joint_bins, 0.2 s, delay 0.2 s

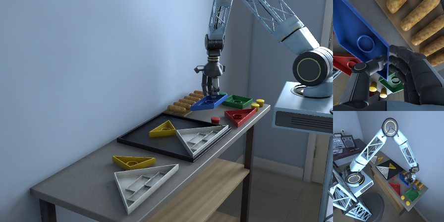R joints 16 44 -27 108 32 38 -8, 563 -372 83, -2 2 -100, 58 -81 -3, 0, tips 0 -12 175, 30 9 178, 0 9 177, -30 10 177. Torso joints 595. Camera -6 1749 805, 34 -87 -35, -93 -36 0

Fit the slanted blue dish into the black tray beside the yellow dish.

118 121 135 132 117 126 98 1 128 128 128 128 128 128 128 128 128 128 128 128 128
